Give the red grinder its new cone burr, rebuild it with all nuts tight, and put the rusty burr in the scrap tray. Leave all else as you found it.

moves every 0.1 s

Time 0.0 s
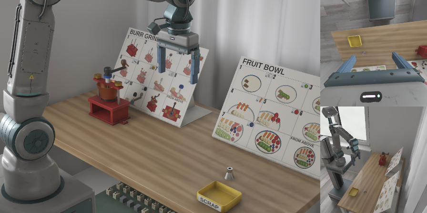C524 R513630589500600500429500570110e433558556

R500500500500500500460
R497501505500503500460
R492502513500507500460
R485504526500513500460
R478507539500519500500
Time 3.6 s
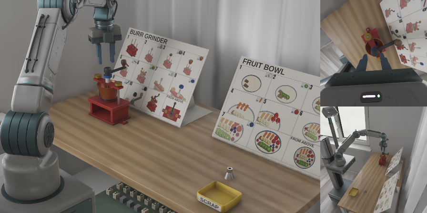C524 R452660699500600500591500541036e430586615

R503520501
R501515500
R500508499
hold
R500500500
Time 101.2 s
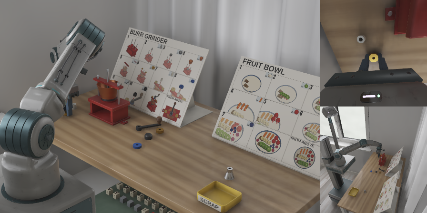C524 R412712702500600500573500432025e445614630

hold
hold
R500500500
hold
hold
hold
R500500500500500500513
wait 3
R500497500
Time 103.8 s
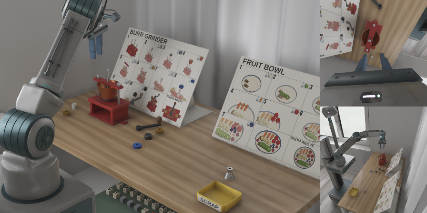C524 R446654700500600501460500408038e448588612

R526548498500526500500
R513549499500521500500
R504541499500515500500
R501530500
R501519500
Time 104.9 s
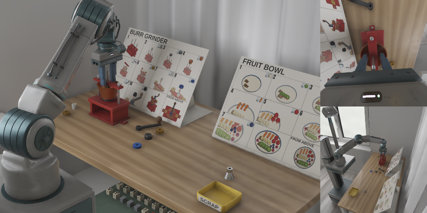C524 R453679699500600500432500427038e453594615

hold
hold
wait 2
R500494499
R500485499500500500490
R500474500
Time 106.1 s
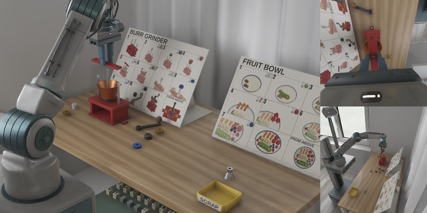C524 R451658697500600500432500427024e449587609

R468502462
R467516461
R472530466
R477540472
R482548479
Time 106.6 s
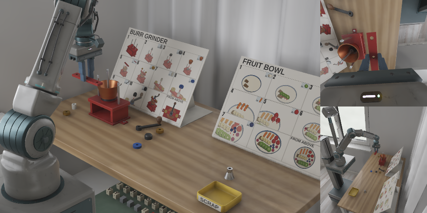C524 R436670678500600500432501427024e444575598

R487552486
R492554491
R495554494
R497548496e507520521
R499540498
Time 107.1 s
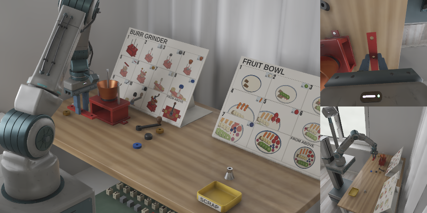C524 R431698673500600500432500427024e446583607

R500532499
R500526500
R500519500
R500512500
R501506499
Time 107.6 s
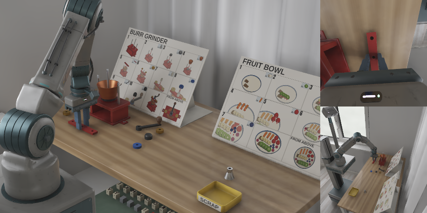C524 R431712673500600500432500427024e447590613

hold
hold
R500501500500500500540
R500501500500500500540
R500501500500500500540
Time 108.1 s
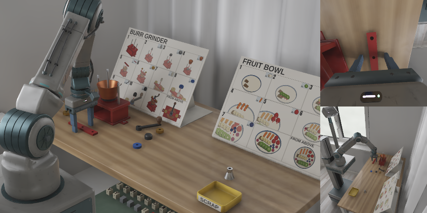C524 R431712673500600500432500427064e447590614

R500500500500500500539
hold
hold
R500499500
R500493500
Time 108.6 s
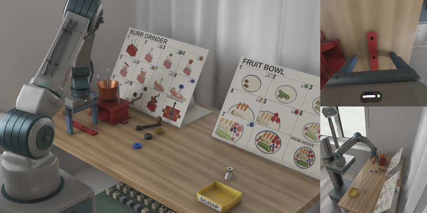C524 R431712673500600500432500427101e447590614

R500484500
R501470500500499500500
R501458501500498500500
R502448503500497500500
R504444504500496500500
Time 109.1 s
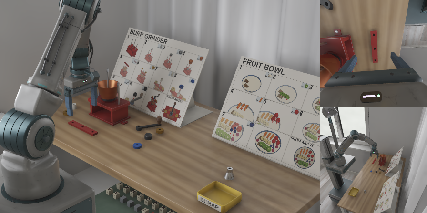C524 R432691674500600500435500424101e446581605

R507444507500496500500
R509445511500496500500
R513448516499496500500
R518451522499496500500
R526462530500496500500
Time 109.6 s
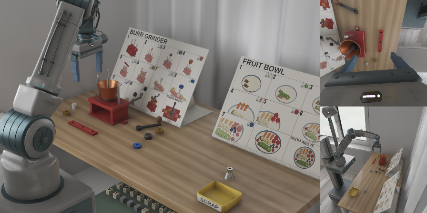C524 R439662683500600500441500420101e446576598

R532475537500496500500
R533497538500496500500
R529520534500496500500
R520535523500496499500
R510540511
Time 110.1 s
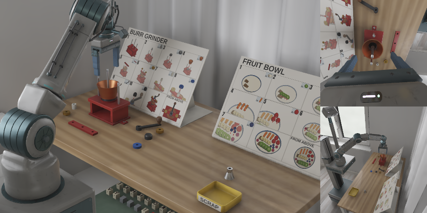C524 R453668699500600500447500415101e452590612

R503538503
R500535501
R500528501
R500520500500499500500
R500511499
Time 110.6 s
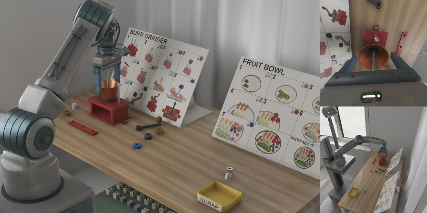C524 R453683699500600500448500415101e454596616

hold
R500500500
hold
R500500500500500500476
hold
hold
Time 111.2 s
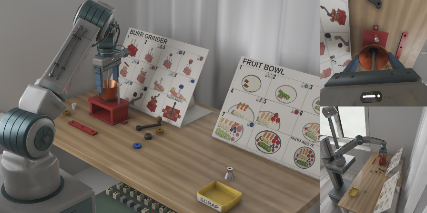C524 R453683699500600500448500415084e454596616

hold
hold
R500493500500500500492
R500484500
R500473500
R500465499e499491492
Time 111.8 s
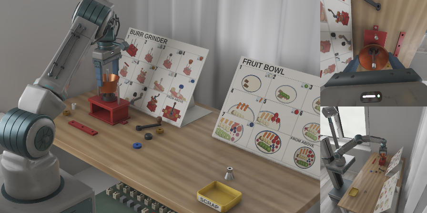C524 R453675699500600500448500415084e453594615

R500462499
R500461500
R500462500
R500462500
R500463497
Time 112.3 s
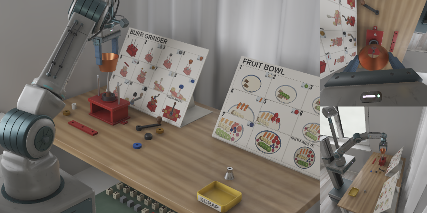C524 R453655699500600500448500415084e451590612

R501464494
R505474479
R509489459
R512503446500499500500
R512514445500498501500
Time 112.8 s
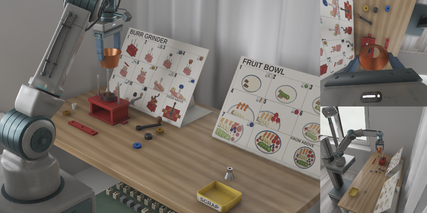C524 R457648681501600501449501414084e451577597

R511527451
R510536457499499500500
R508544465500498500500
R506549472500498500500
R505554479
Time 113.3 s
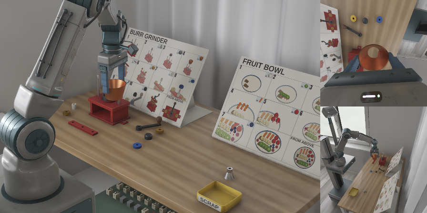C524 R462671661500600500451500413084e453571583

R504556485500499500500e517512510
R502555491e518516515
R501553494500499500500
R500545496
R500533498
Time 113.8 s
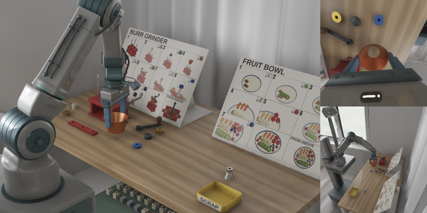C524 R463699657500600500452500412084e461579592

R500521499
R500513500500499500500
R500507500
hold
hold
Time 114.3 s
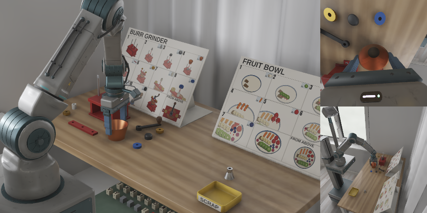C524 R463704657500600500453500412084e463583595

R500500500500500500518
hold
hold
hold
R500497500
R500488500
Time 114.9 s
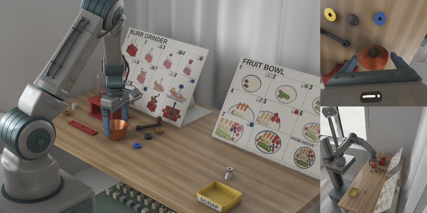C524 R463703657500600500453500412102e462582595

R500477500499500499500
R500463501498499496500
R500452505497498494500
R498446511496497492500
R497448520495497491500
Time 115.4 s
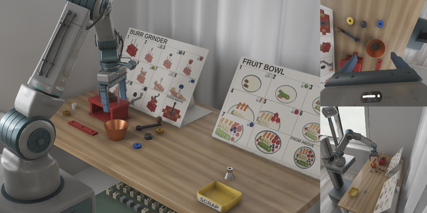C524 R463680661510599496456501410102e454574589

R494454532494497490500
R492463542494497489500
R490476550495497490500
R488488554496497490500
R488502555496497490500
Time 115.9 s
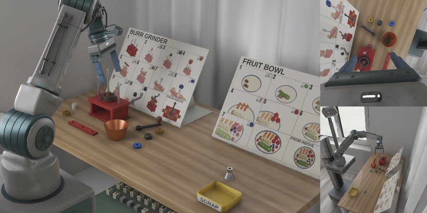C524 R457665685529595488461500408102e445581605

R489516550496497490500
R493532536496497491500
R497541521497498492500
R500541509499499495500
R500534503
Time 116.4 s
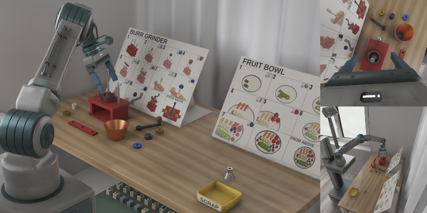C524 R454683699541590484464500407102e438600625

R501525500
R500517500
R500508500
hold
hold
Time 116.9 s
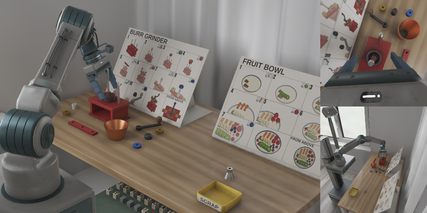C524 R454688699541590485465500407102e439603626

hold
R500500500500500500460
R500500500500500500460
R500500500500500500460
R500500500500500500460
R500500500500500500460
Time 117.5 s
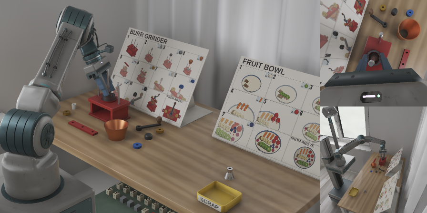C524 R454688699541590485465500407023e439603626

R500500500500500500486
hold
hold
R500497499500500500494
R500488499
R500478500e502493495
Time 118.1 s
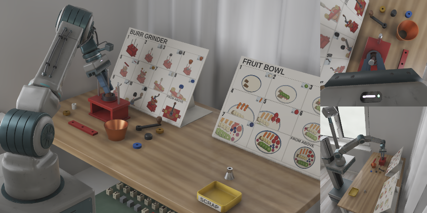C524 R454685699541590485464500407015e439602626

R500468500
R500463500
R500461500
R500462499
R500462499
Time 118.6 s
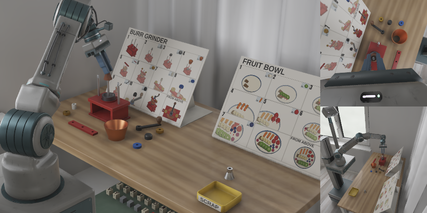C524 R454665699541590485465500406015e438596622

R500462500
R500462500
R503465494500501500500
R513474478500505500500
R524484462500509500500
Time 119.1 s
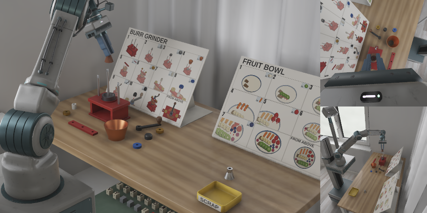C524 R458648693540590483460501408015e437589617

R531492453500511500500
R532497450500511500500
R533499449499511500500
R533499448499511500500e512479465
R533500448500511500500
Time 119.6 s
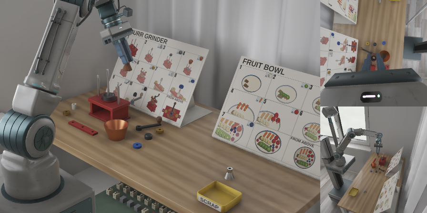C524 R476647666536590475442501418015e444575597

R533501449500510500500
R532502449500511500500
R532503449499511501500
R532503449499511501500
R532503449500511500500
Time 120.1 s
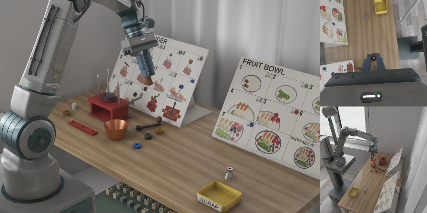C524 R494649638529590468427500432015e446567581

R532504449500511499500
R532506449500511500500
R532508450500512500500
R532509450500512500500
R531510450499512500500
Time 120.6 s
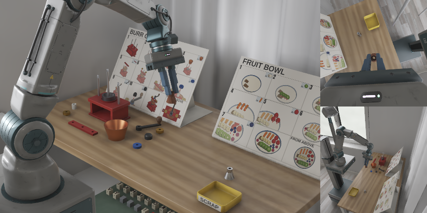C524 R512653611522590463414500450015e448564571

R531511450499512500500
R531514451500512500500
R531516451500512500500
R530519452500513499500
R529522453500513499500
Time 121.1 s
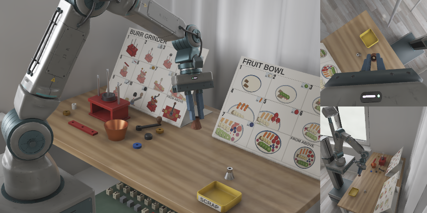C524 R529662584512590458404500472015e456566566

R528526455500514500500
R527532458500514500500
R524538462500514500500
R520542468500514499500e534523495
R514545476500512499500
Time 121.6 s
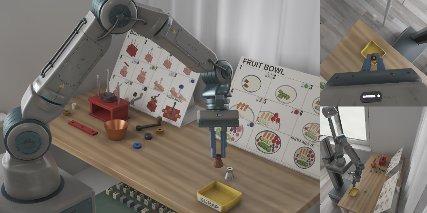C524 R542682564501590457400500498015e473576564

R509543484500510500500
R504532492500507500500
R501521497500505500500
R500512500
R500506501
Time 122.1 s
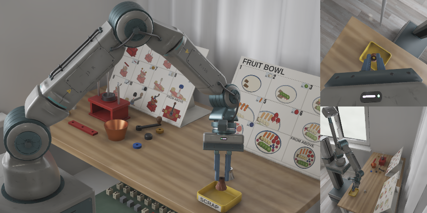C524 R544696561496590457400500508015e483585565

hold
hold
R498507499
R497513499
R498516500
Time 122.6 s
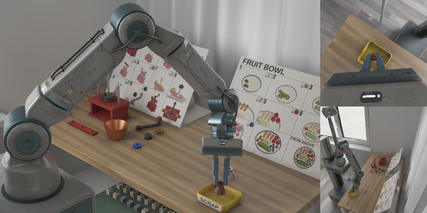C524 R543700561496590457400500508015e484586566

R499515500
R500513499
R500509499
R500504500
hold
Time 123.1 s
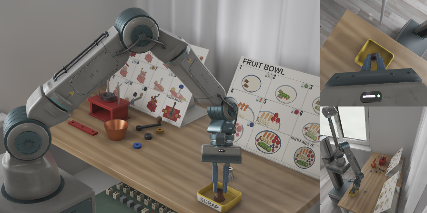C524 R543705560496590457400500508015e487589567

R500500500
hold
R500500500500501500517
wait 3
R499499500
R500491500
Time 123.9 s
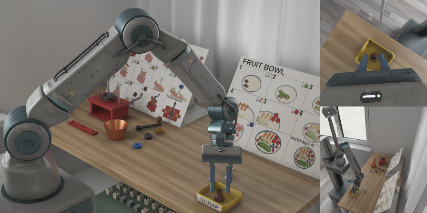C524 R543705560496590457400500509032e487589567

R501483502500499500500
R505480514500497500500
R511481529500495500500
R516488543499494500500
R518497549500493500500
